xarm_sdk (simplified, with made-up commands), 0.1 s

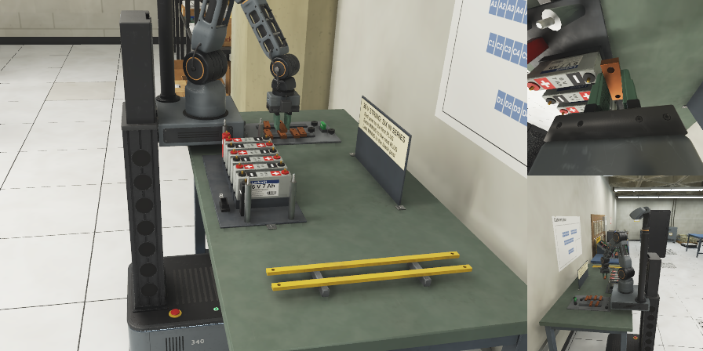R 279 -216 143, 0 1 -100, 100 -1 0, 21. Base. Camera -141 -1825 739, 20 88 -42, 98 -21 4
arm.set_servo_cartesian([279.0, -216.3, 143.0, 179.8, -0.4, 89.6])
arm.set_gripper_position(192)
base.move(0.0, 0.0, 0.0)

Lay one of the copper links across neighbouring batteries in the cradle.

arm.set_servo_cartesian([242.8, -238.0, 145.2, 180.2, -0.1, 89.7])
arm.set_gripper_position(0)
